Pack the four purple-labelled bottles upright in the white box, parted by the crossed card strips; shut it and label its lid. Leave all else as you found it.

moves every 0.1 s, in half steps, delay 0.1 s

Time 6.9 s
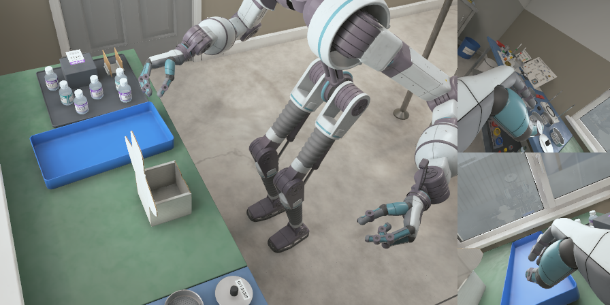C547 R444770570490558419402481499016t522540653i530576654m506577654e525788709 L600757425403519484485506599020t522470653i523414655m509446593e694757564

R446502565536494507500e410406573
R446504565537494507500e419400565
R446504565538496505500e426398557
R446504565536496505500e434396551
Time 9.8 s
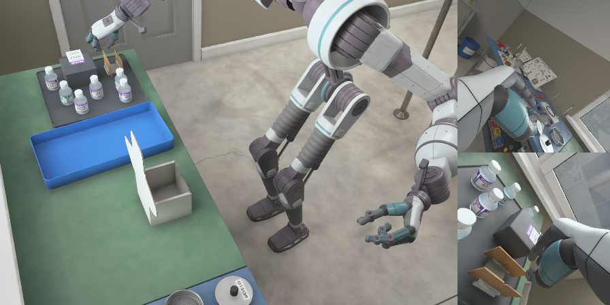C547 R384781647476590536411494455016t522540653i530576654m506577654e477714739 L600757425403519484485506599020t522470653i523414655m509446593e694757564

R496544505
R500540500t500501500i500499500m500498500
R500532500t500505500i500495500m500495500
R500524500m500495500
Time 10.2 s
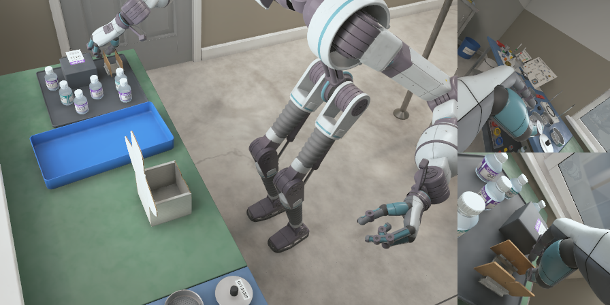C547 R384791648476590535411494455015t522540653i530576655m506575654e478719738 L600757425403519484485506599020t522470653i523414655m509446593e694757564

R500512500t500505500i500495500m500495500
Rt500504500i500495500m500495500
Rt500504500i500495500m500495500
Rt499504500i500495500m500495500
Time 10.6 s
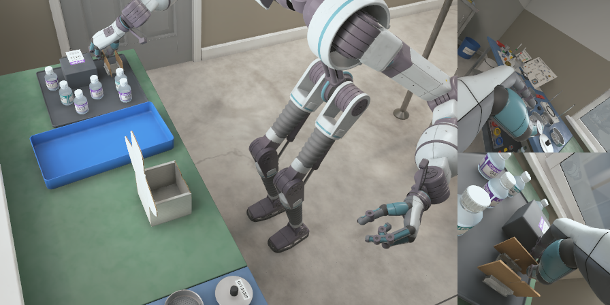C547 R383793648476590535411494455002t522546653i530569655m506569655e479722737 L600757425403519484485506599020t522470653i523414655m509446593e695757564

Rt500502499i500499499m500499499
Rt501507497i500496498m500499498
R500496500t501513496i500493497m500497498
R500472500t501513495i500492497m500496498
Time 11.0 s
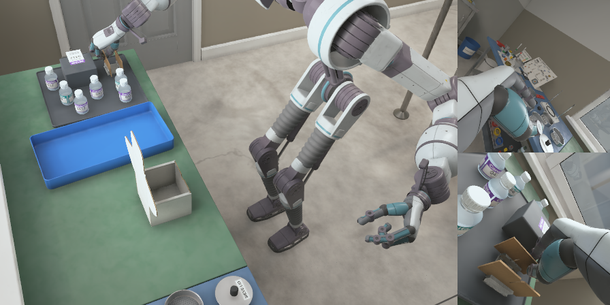C547 R383793648476590535411494455000t522548653i530567654m506568654e479722738 L600757425403519484485506599020t522470653i523414655m509446593e694757564

R500444500500498500500
R499436502500490500500t501512496i499492497m500495498
R501442503500480500500
R502450501500474500500e487334509
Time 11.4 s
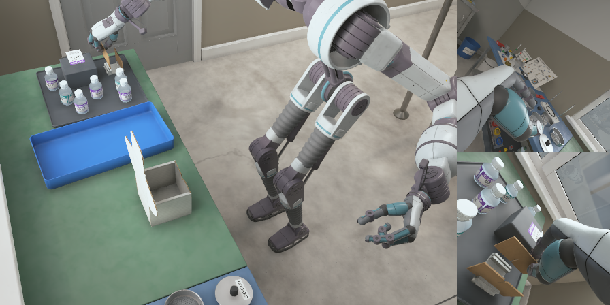C547 R383782648474590534413494450000t522549653i530566654m505567654e477712739 L600757425403519484485506599020t522470653i523414655m509446593e694757564

R504464499500468500500e489328496
R506478500498464499500
R508490500498462499500
R510500501499462497500
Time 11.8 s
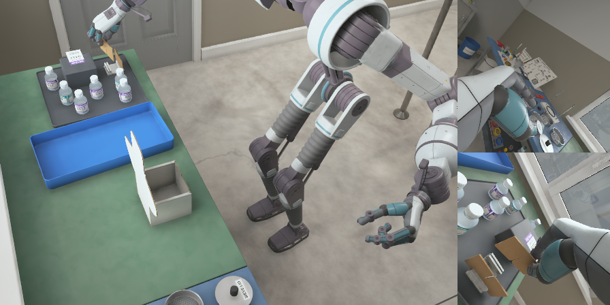C547 R384775648466590527428494431000t522549653i529567654m505567654e475678739 L600758425403519484485506599020t522470653i523414655m509446593e694757564

R508502500499462497500
R506500502498462499500
R508502500500462500500
R508502500500462500500
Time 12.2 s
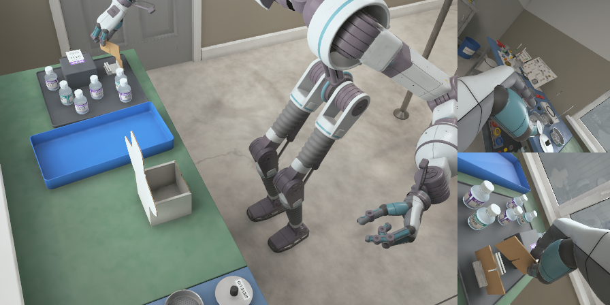C547 R386775647460590516451494413000t522549653i529567654m505567654e476663737 L600757425403519484485506599020t522470653i523414655m509446593e694757564

R506502500498462499500
R506500502498462499500
R506500502500462500500
R506500500500462500500
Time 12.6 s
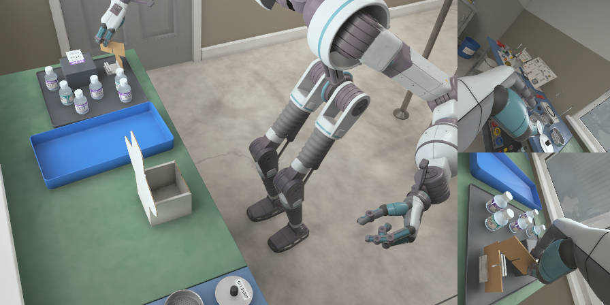C547 R387775646457590504478494403000t522549653i529567654m505567654e474652731 L600757425403519484485506599020t522470653i523414655m509446593e695757564

R506502500501464498500
R506502502501464498500
R506502500500462500500
R504500499500462500500
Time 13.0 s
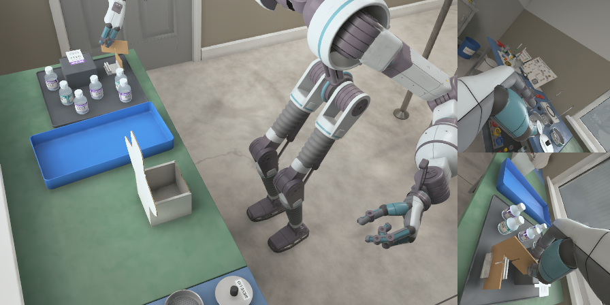C547 R389775646458590492506494400000t522549653i529567654m505567654e469644723 L600758425403519484485506599020t522470653i523414655m509446593e695757564

R504500501500464500500
R504500501501464498500
R504502499501462498500
R504502499500466500500
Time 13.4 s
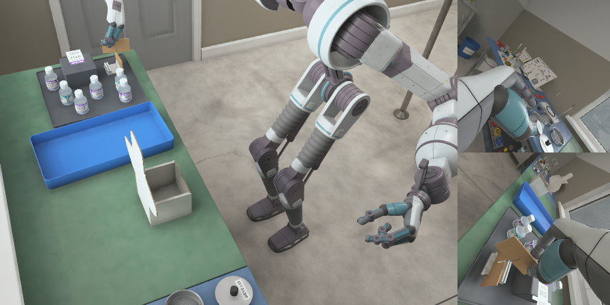C547 R390775645462590480534494406000t522549653i529567654m505567654e464643717 L600757425403519484485506599020t522470653i523414655m509446593e695757564

R503500499500480500500
hold
hold
hold
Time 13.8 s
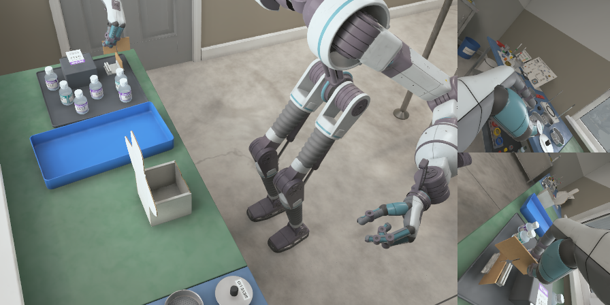C547 R391775645465590476545494411000t522549653i529567654m505567654e461643714 L600757425403519484485506599020t522470653i523414655m509446593e695757564

R501504498501498498500
R503508499501496496500
R501512498501496496500
R501514498
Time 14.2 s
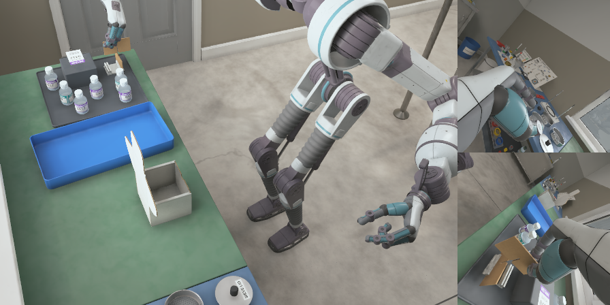C547 R392776644467591476547494412000t522549653i529567654m505567654e460643713 L600758425403519484485506599020t522470653i523414655m509446593e695757564

R501514498498498499500
R502514501
R501518503500500500500
R500520500
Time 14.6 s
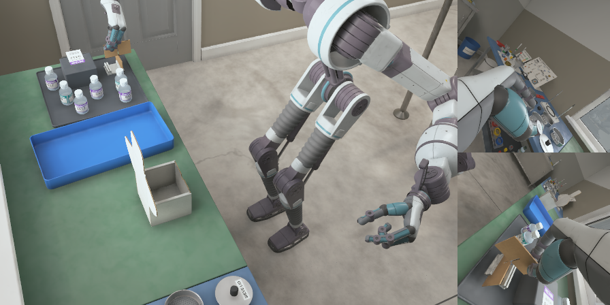C547 R392779644468591475548493413000t522549653i529567654m505567654e458646713 L600757425403519484485506599020t522470653i523414655m509446593e695757564

R498524499
R498526499
R499528502
R501526503t500509497i500494498m501497499
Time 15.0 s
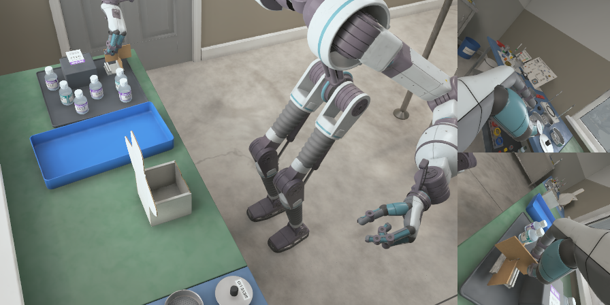C547 R391785644468591475548493413000t522549653i529567654m505567654e457650714 L600758425403519484485506599020t522470653i523414655m509446593e695757564

R500522500t500503499i500498499m500499499
R501516498t500499500i500501500m499500500
R501508498m500501500
Rt500499500i500501500m500501500
